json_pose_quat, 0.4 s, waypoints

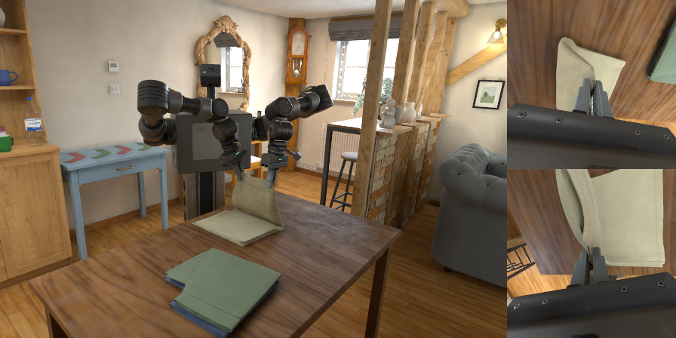R 378 39 206, 0 34 -94, 44 -84 -30, 7. L 507 111 207, -2 -13 -99, 46 -88 11, 7. Base. Camera 1591 -395 612, -89 36 -28, 36 93 3
{"right": {"position": [0.378, 0.039, 0.206], "rotation": [0.166, -0.959, -0.225, -0.037], "gripper": 0.007}, "left": {"position": [0.507, 0.111, 0.207], "rotation": [0.060, 0.969, 0.238, -0.023], "gripper": 0.007}, "base": [0.000, 0.000, 0.000]}

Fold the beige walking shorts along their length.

{"right": {"position": [0.397, 0.002, 0.178], "rotation": [0.197, -0.955, -0.221, -0.029], "gripper": 0.005}, "left": {"position": [0.525, 0.075, 0.179], "rotation": [0.044, 0.970, 0.239, -0.023], "gripper": 0.004}}
